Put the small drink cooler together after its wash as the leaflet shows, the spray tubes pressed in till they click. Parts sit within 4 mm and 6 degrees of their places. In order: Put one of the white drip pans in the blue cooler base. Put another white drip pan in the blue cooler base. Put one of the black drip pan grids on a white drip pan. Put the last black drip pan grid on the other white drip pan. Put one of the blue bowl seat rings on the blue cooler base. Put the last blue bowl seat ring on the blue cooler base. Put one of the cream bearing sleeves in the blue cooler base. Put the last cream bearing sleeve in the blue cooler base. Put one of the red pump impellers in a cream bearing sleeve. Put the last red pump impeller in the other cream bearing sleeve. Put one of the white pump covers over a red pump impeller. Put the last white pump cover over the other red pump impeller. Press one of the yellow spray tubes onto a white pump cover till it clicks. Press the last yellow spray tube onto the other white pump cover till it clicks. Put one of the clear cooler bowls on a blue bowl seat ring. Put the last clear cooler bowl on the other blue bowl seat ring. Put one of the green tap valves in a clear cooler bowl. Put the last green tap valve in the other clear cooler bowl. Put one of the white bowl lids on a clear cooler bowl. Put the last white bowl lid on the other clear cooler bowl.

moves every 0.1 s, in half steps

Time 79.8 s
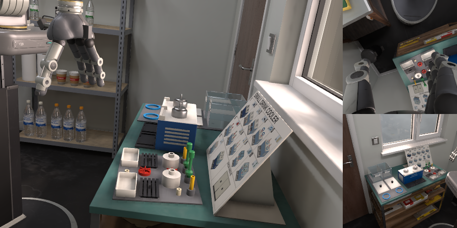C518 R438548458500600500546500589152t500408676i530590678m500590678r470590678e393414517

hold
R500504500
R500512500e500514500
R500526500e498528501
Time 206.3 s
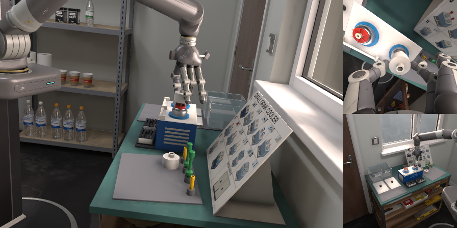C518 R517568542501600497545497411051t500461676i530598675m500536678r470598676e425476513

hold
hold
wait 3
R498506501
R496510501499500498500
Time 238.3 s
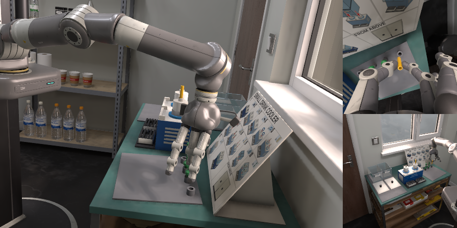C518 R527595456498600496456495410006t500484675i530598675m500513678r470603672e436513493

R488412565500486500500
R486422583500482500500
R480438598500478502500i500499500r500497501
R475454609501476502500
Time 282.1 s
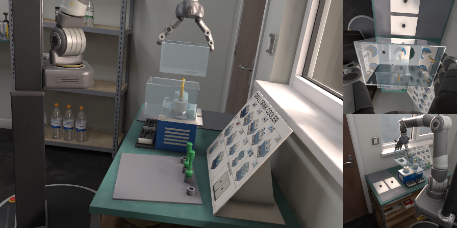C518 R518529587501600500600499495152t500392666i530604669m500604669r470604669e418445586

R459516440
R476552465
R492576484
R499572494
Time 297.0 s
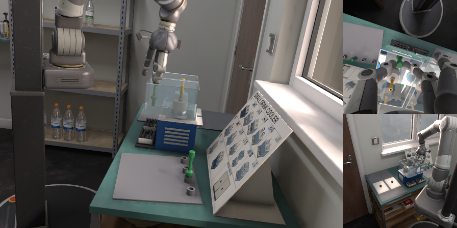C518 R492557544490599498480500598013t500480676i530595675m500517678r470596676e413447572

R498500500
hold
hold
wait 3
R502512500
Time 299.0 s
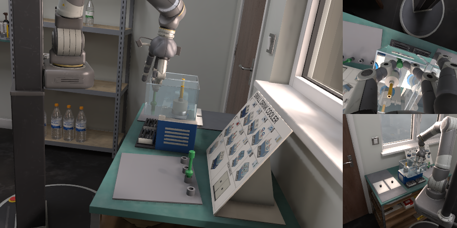C518 R492563544489599498479500598013t500480676i530595675m500517678r470596676e415449568

R500512500
R500512500
R500508500
hold
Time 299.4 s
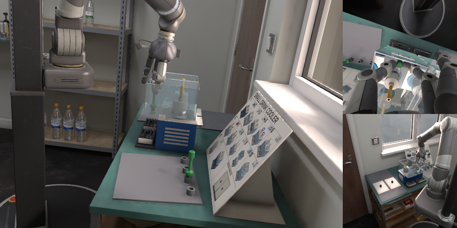C518 R492565544489599498479500598013t500480676i530595675m500517678r470596676e415449567

Rt500504498m500494498r500499500
R500500500t500501499m500498499
Rt500499500m500501500r500501500
Rt500498500m500502500r500501500
Rt500497500m500503500
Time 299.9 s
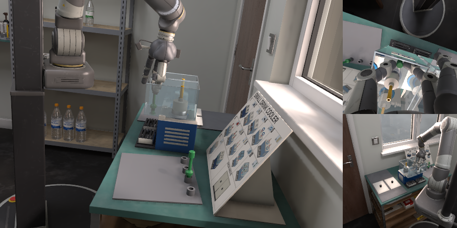C518 R492566544489599498479500598016t500479676i530595675m500518678r470596676e415449567

Rm500502500
Rt500499500i500502499m500503500r500502499
hold
Rm500503500
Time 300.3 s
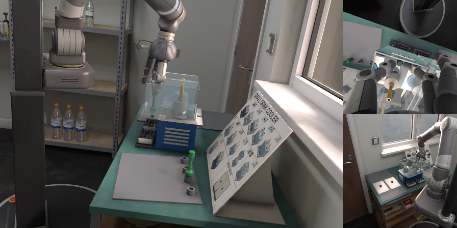C518 R492565544489599498479500598019t500477675i530597675m500519677r470598675e415449567

Rm500503500
Rm500504500
hold
Rm500504501
Rm500504501
Rt500498500
R500496500m500504501
R500478500t500498501
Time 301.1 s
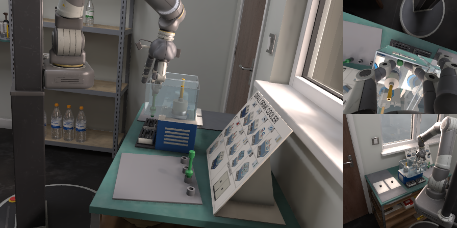C518 R492565544489599498479500598021t500477675i530597675m500521678r470598675e415449567

R500456500t500495501i500505498m500507501r500505497
R501442494t500497500i500516491m500503500r500516491
R508438483502502500500t500498500i500519489m500501500r500519489
R521448458501504502500i500518488m500498500r500516489
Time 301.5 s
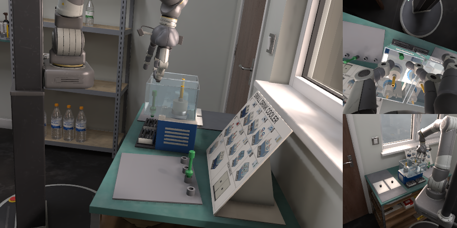C518 R493552541490599498480500598029t500473676i530614666m500526678r470614666e413447571

R532464428500504502500i500512491r500511491
R544484404500506500500i500508494r500508493
R551498393500506500500i500505496
R552506389500506500500e551554420
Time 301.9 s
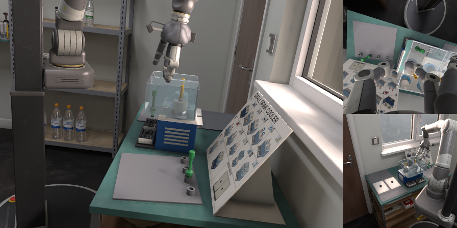C518 R503548520489599500484499599028t500473676i530624658m500524678r470623658e420454558

R553512392498506500500e552560424
R551516391498506500500i500502498r500501499
R551524395498506500500
R546548404498506500500
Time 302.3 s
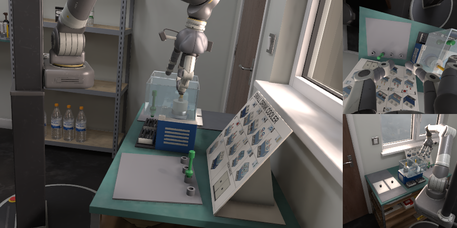C518 R515553496489599500489498599027t500473676i530622659m500524678r470624657e434469543

R541572415496504499500
R537588427497504497500
R533596434
R528600437498502500500
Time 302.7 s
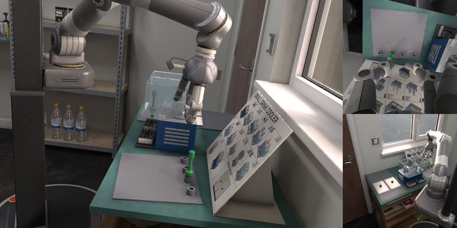C518 R522572480489599500492499600027t500473676i530622659m500524678r470625657e446488533

R528596443498504500500
R522574460
R512550476
R505526487497500497500
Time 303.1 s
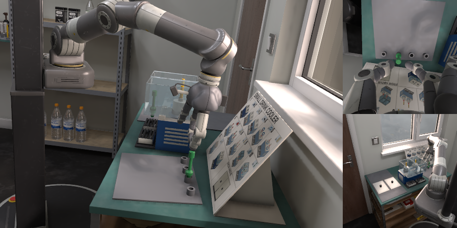C518 R526587473489599500494499600027t500473676i530622659m500524678r470625657e454504529

R503512495
hold
hold
hold
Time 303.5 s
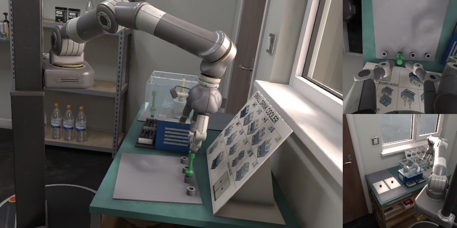C518 R526587472489599499494500600027t500473676i530622659m500524678r470625657e454505529

hold
hold
R502514500
R504528501
R502532500e500516492
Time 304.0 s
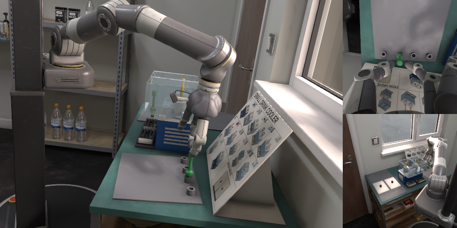C518 R527591472489599499494500600027t500473676i530622659m500524678r470625657e454506529

R500526500e496514491
R498514500
hold
R500498500
Rt500504500m500495500
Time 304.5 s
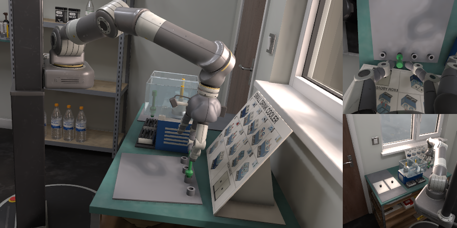C518 R527594472489599499494500600027t500473676i530622659m500524678r470625657e453508527

Rt500505500m500494500
Rt500505500m500494500
Rt500505500m500494500
Rt500505500m500494500
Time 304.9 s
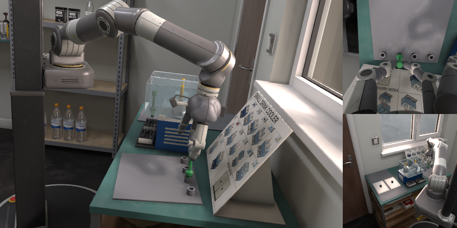C518 R527594472489599499494500600016t500478676i530622659m500518679r470625657e453508527

R500500500t500501500m500498499
Rt500503498i500501499m500494497r500498502
Rt500505498i500497503m500490496r500493506
Ri500493506r500493506
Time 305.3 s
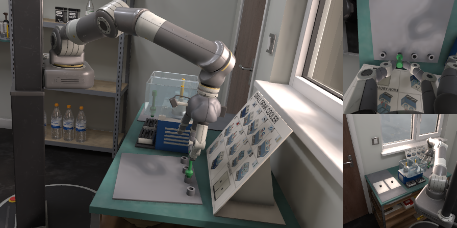C518 R527594472489599499494500600014t500479676i530621661m500517678r470622659e453508527

Rt500506498i500491507r500492506
Ri500491506r500492506
Ri500493505r500492506
Ri500493504r500492505
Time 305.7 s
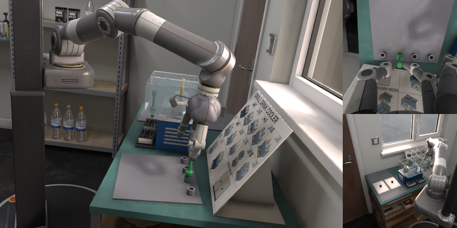C518 R527594472489599499494500600013t500479676i530610668m500516678r470612667e453508527

R500496500i500492505r500492505
R500474500r500492505
R499448504i500494503r500492505
R493424519r500492504
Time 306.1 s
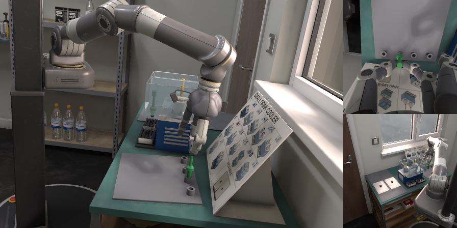C518 R527588472490599499494500600013t500479676i530602673m500516678r470603673e453506528

R489408536500498500500
R483398553i500497501r500496502
R478398565501498502500i500496502r500497501
R478400571501496502500e458418535
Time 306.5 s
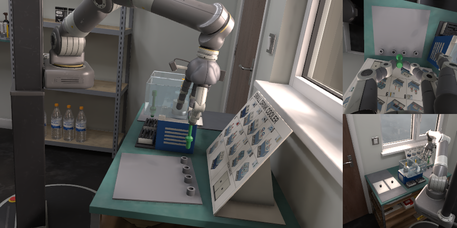C518 R524570481490599499493501600013t500479676i530598675m500516678r470597676e446487535

R477402575
R474410582502498500500
R471416592502496500500
R471420594
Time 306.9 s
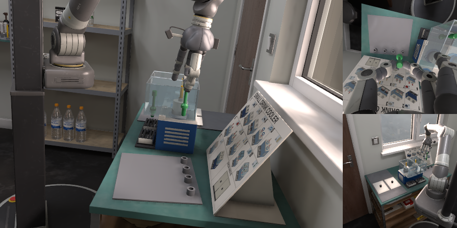C518 R517547501490599498490501599013t500480676i530596676m500516678r470595676e436469545

R471422594501496502500
R470424596
R471430600502496500500
R468450605502496500500e454456561
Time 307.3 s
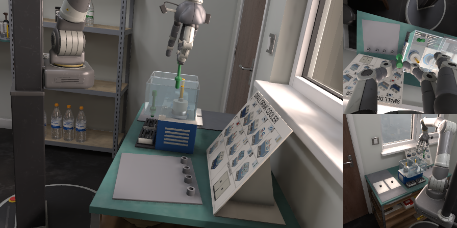C518 R511530522490599498487501599013t500480676i530596676m500516678r470595676e426455560

R464472613501496502500e454460563
R465490619501496502500e454464569
R464498623502494500500
R462500620502494500500
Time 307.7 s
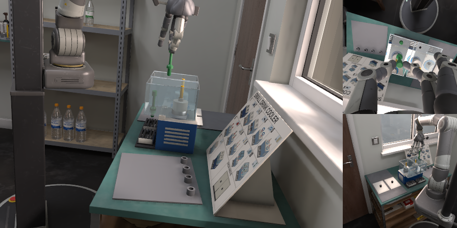C518 R503527548490599497483501599013t500480676i530596676m500516678r470595676e415447576

R463500617502496500500
R466506611504496501500
R470518596502496500500
R480546565
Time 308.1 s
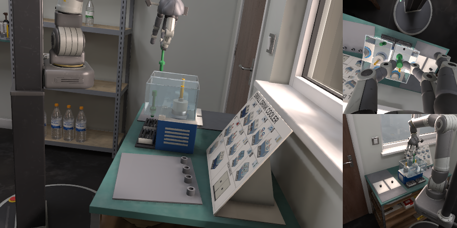C518 R495529572490599497480501598013t500480676i530596676m500516678r470595676e406443592

R489572534
R498596510
R500606502
R500588502502498500500
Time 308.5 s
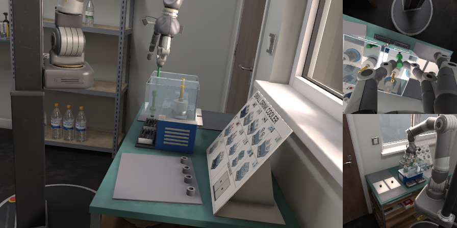C518 R493549577489599498480500598013t500480676i530596676m500516678r470595676e409444589

R500558500
R500530498e509504480
R500512500
hold
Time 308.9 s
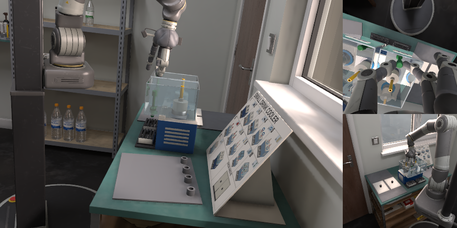C518 R493557577489599498479500598013t500480676i530596676m500516678r470595676e412445584

hold
R500500500
hold
hold
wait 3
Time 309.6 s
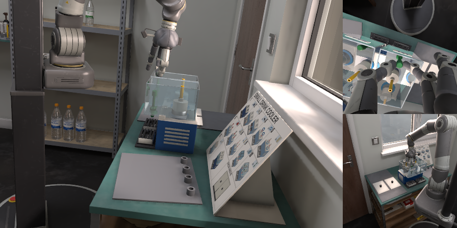C518 R493557577489599498479500598013t500480676i530596676m500516678r470595676e412445584

R500512500
R500522500502500500500
R502518500
R500510500
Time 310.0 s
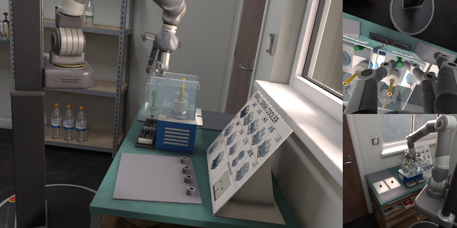C518 R494561577489599499479499598013t500480676i530596676m500516678r470595676e414445582

R500506502
R500506502
R500508500
R500508500
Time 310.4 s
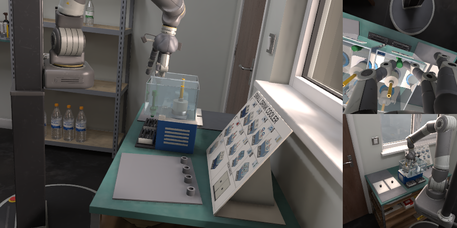C518 R494563577489599499479499598013t500480676i530596676m500516678r470595676e415446581

R500506500
hold
hold
hold
R500506500
